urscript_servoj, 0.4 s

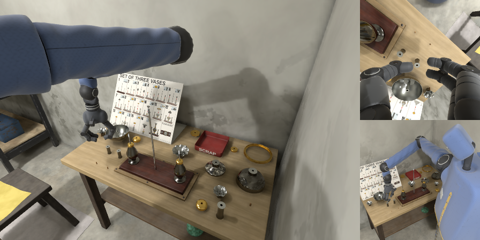R joints 54 79 -75 115 -73 -14 64, 530 -543 857, 1 3 -100, 52 85 3, 29, tips 0 -26 159, 15 25 160, -15 25 160. Torso joints 807. Base. Camera -375 -378 1493, 67 -50 -54, -61 -79 -2
servoj([0.9429, 1.3872, -1.3062, 2.0124, -1.2688, -0.2377, 1.1177])
rq_move(207)
set_thumb([0.000, -0.026, 0.159])
set_index([0.015, 0.025, 0.160])
set_middle([-0.015, 0.025, 0.160])
set_torso([0.807])
set_base([0.000, 0.000, 0.0000])

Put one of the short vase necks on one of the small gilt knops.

servoj([0.8954, 1.3285, -1.3204, 1.8601, -1.1950, -0.2578, 1.0521])
set_thumb([0.000, -0.026, 0.158])
set_base([0.000, 0.000, 0.0001])
